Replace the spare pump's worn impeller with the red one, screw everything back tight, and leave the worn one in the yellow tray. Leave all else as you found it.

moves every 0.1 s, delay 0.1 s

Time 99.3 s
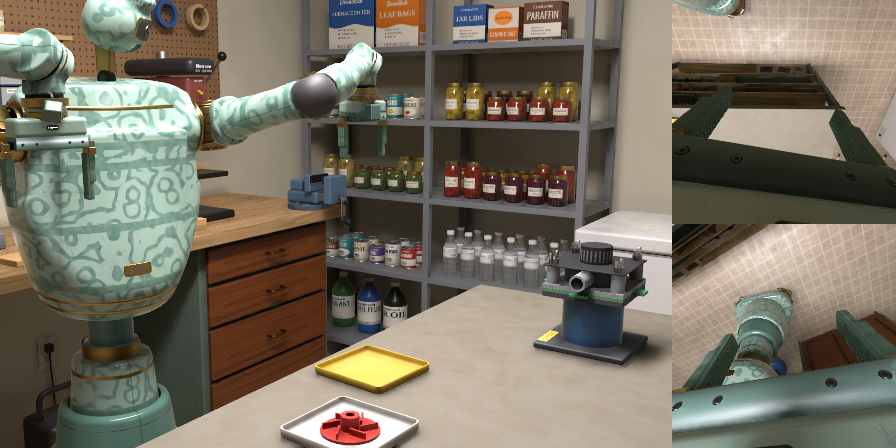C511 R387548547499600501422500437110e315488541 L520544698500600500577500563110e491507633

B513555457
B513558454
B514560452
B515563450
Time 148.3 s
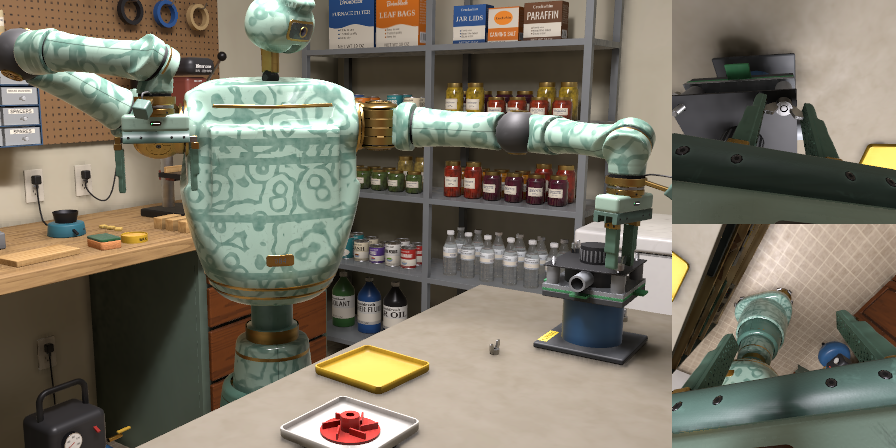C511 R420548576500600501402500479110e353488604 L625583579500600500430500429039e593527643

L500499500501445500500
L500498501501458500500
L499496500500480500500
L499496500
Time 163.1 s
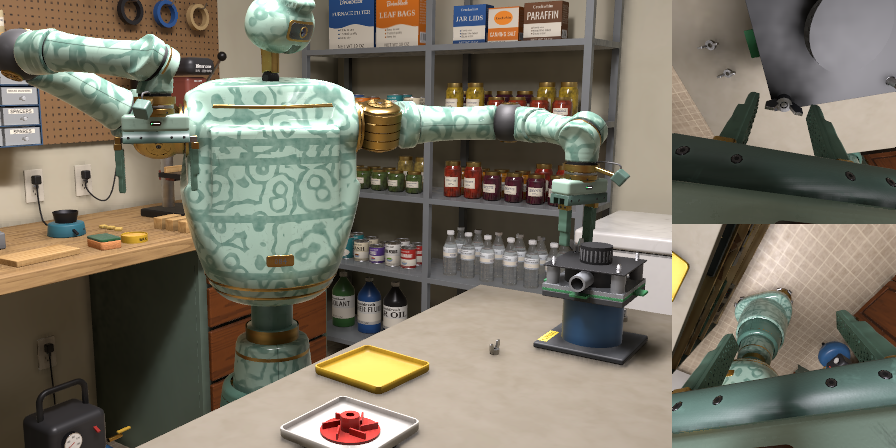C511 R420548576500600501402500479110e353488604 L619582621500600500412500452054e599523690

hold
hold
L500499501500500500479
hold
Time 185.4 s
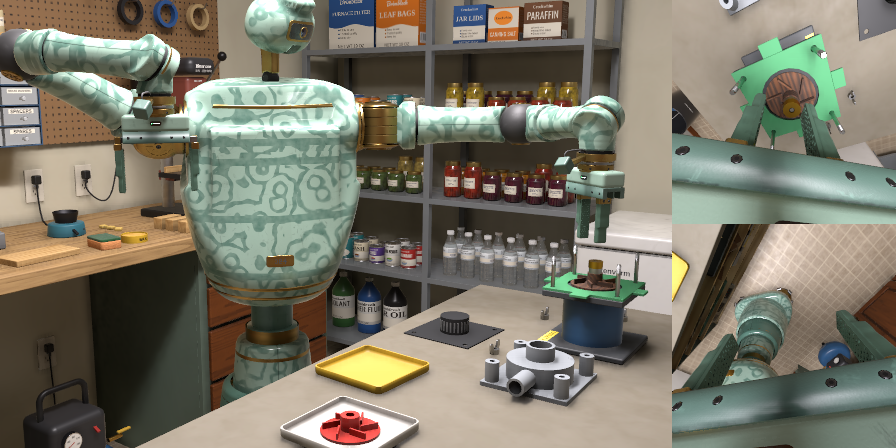C511 R420548576500600501402500479110e353488604 L619574596500600499487501599041e600523667

L508516510501516500500
L502516504
L500510500
hold
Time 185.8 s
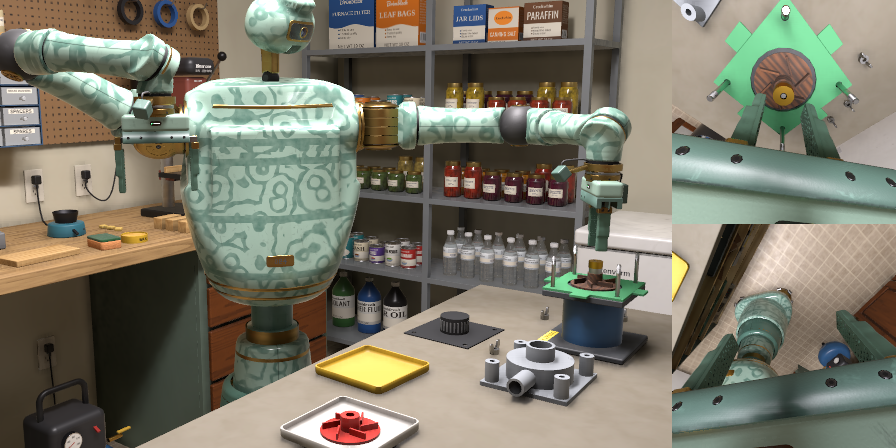C511 R420548576500600501402500479110e353488604 L622580600500600500507500600041e600525669

hold
hold
L499500500500495500500
L499502500500490500500
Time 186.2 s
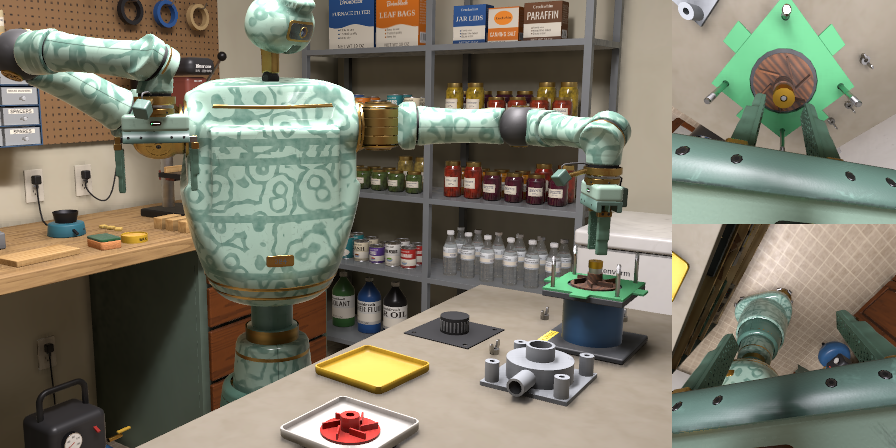C511 R420548576500600501402500479110e353488604 L622581600500600500504500600041e600525668

L499506500500486500500
L499509501500486500500
L499512501500491500500
L500513501
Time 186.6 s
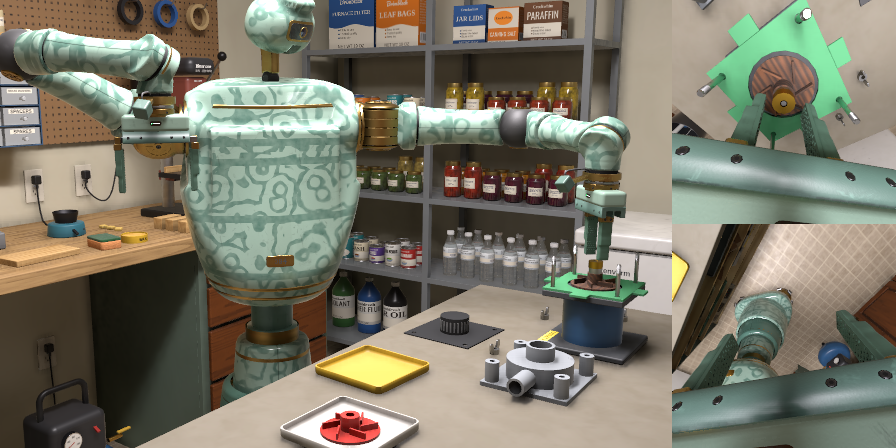C511 R420548576500600501402500479110e353488604 L622585600500600500486500599041e600526668

L500509500
L500504500
hold
hold
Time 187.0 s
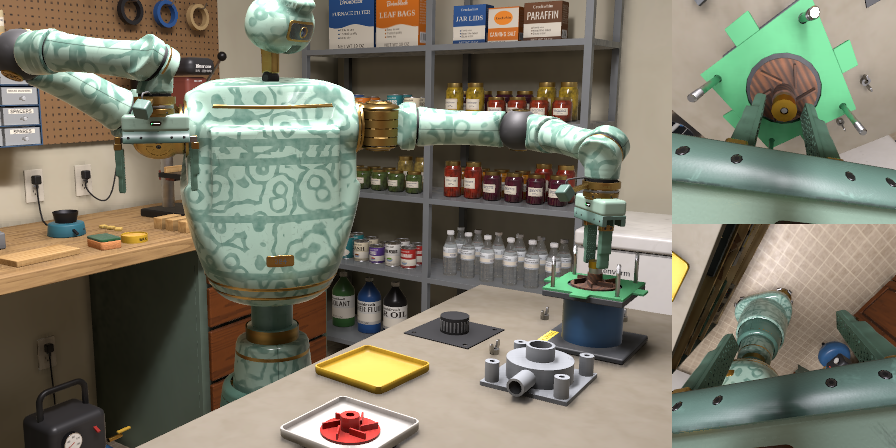C511 R420548576500600501402500479110e353488604 L622587600500600500486500599041e600527668

L500499501500500500474
hold
hold
hold
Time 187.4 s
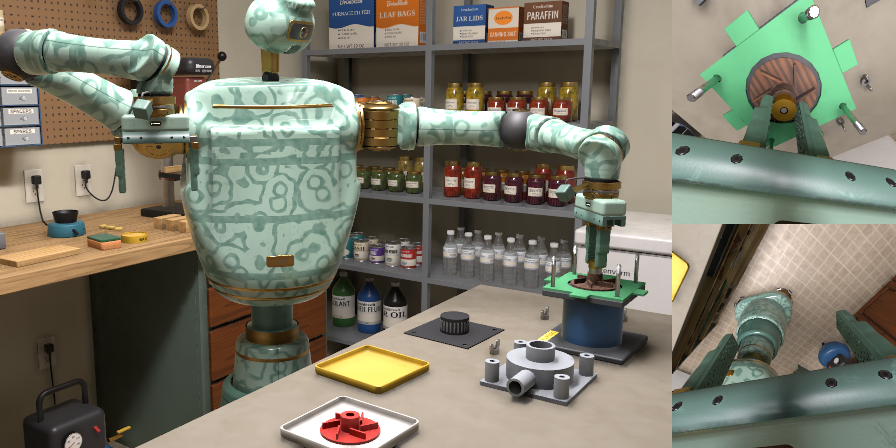C511 R420548576500600501402500479110e353488604 L622587600500600500486500599026e600527668

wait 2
L500500500500476499500
L500500500500452499500
L500500501500444500500
L500500501500443500500
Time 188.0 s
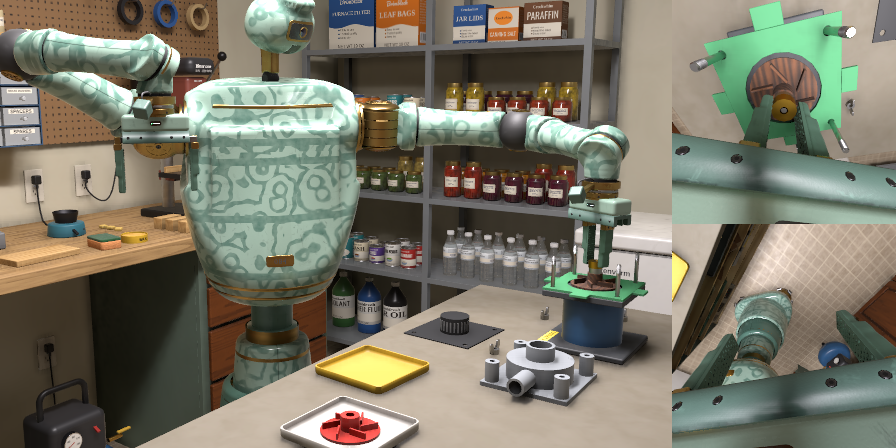C511 R420548576500600501402500479110e353488604 L622587600500600500436500577026e600527669

L500500501501442500500
L500500501501443500500
L500500501501444500500
L499500501501443500500
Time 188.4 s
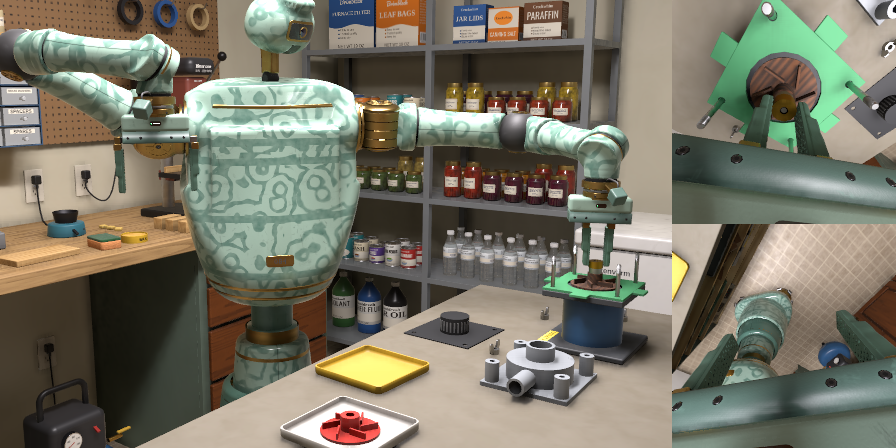C511 R420548576500600501402500479110e353488604 L622587600500600499400500502026e600528669

L499500501501442500500
L499500501501442500500
L499500501501443500500
L499500501501443501500
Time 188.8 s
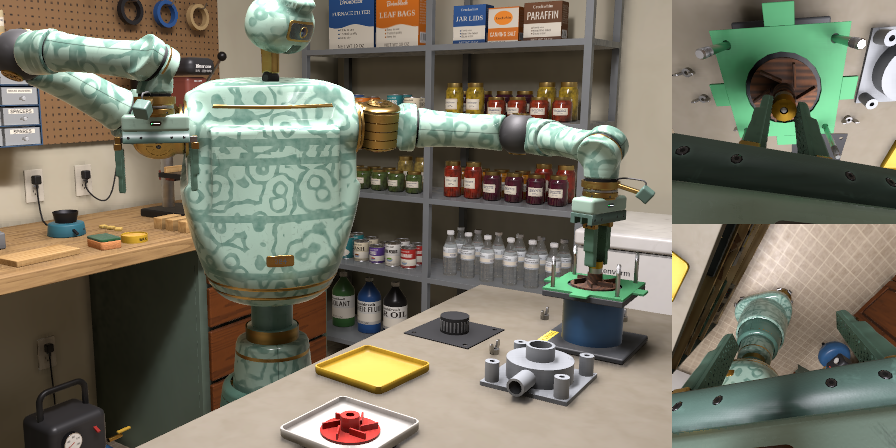C511 R420548576500600501402500479110e353488604 L622587600501600499434500425026e600529669

L499500501501443501500
L499500501501443500500
L499500501501443500500
L499500501501443501500e500500499
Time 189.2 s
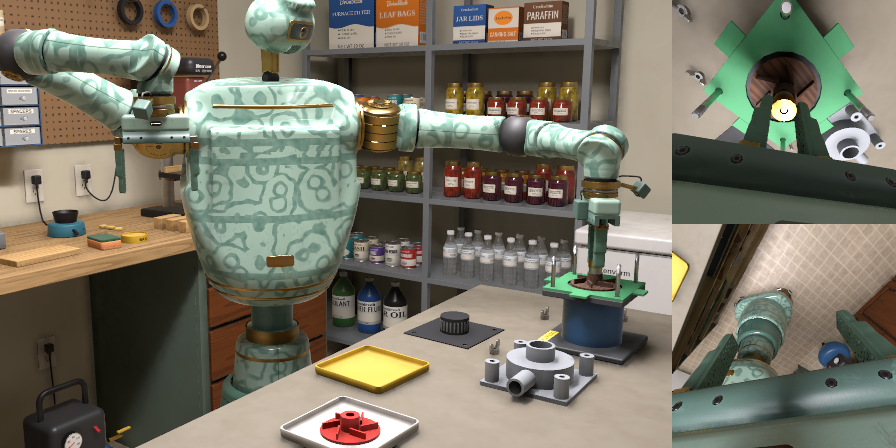C511 R420548576500600501402500479110e353488604 L622587600501600499514499401026e600530669

L499500501501444501500
L499500501502443501500
L499500501502443501500
L499500501501443501500
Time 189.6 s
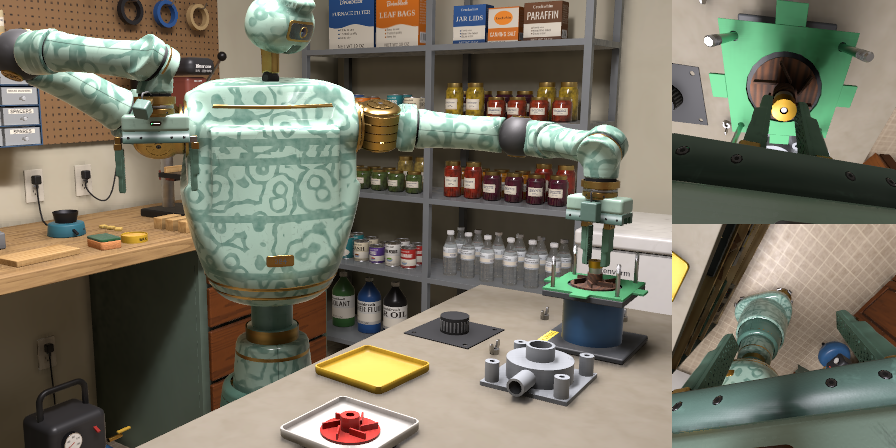C511 R420548576500600501402500479110e353488604 L622587600501600499584499446026e600531669

L499500501501443501500
L499500501501443501500
L499500500501443501500
L499500500501446501500
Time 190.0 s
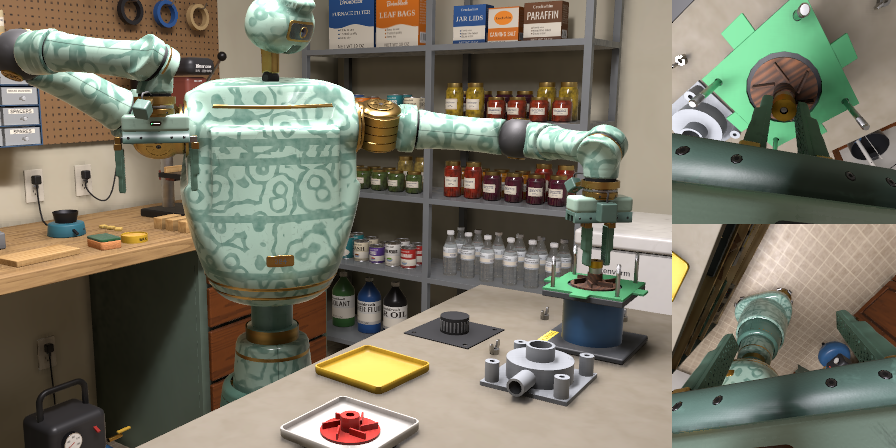C511 R420548576500600501402500479110e353488604 L622587600501600500596499528026e600532669

L499500501500466501500
hold
hold
L499500500500500501500
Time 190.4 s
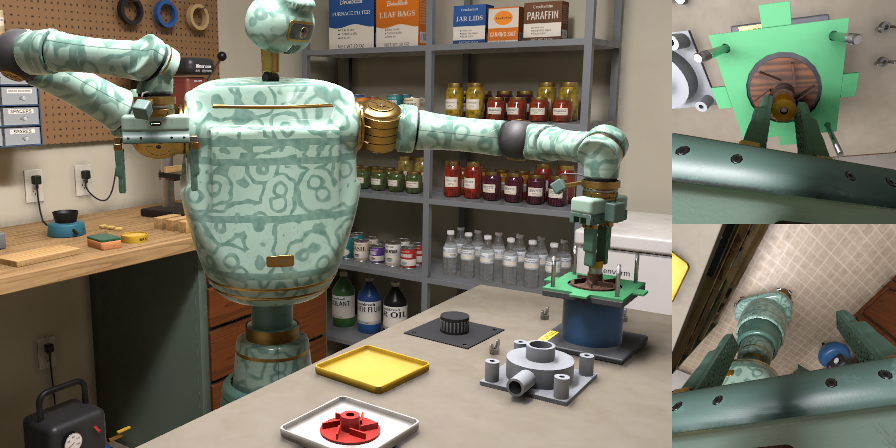C511 R420548576500600501402500479110e353488604 L622587600501600500583500555026e600532669

hold
hold
L499500501500501501510
L499500501500501501507
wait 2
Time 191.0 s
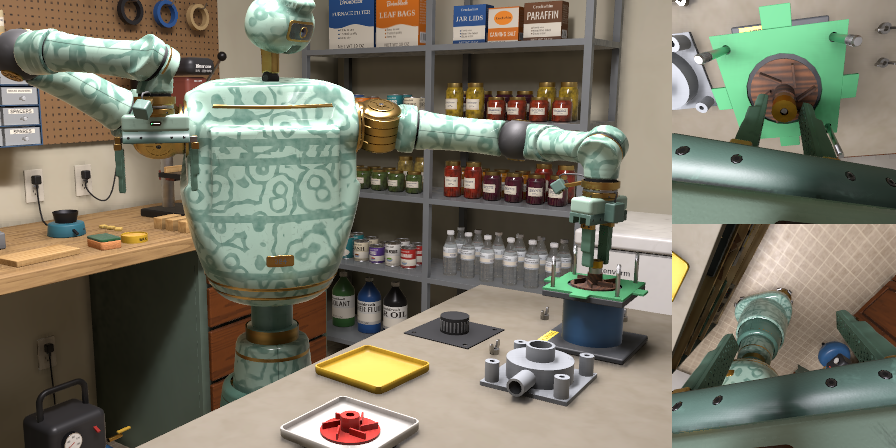C511 R420548576500600501402500479110e353488604 L622587600500600500584500555033e600532669

L500499500500504500515e500496501
L500499500499524500500
L500499500499546500500
L500500500499557500500
